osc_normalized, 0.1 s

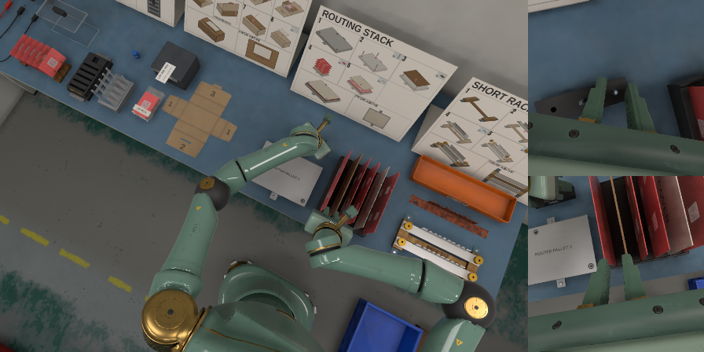R 457 26 171, 54 2 -84, 4 -100 1, 17. L 684 144 36, 45 -21 -87, -43 -90 -1, 25. Base. Camera 290 151 1101, 18 9 -98, 48 -87 0

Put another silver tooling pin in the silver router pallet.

[0.000, 0.000, 0.000, 0.000, 0.000, 0.000, 0.69, 0.000, -0.003, 0.000, 0.000, 0.000, 0.000, 1.00, 0.000, 0.000, 0.000]
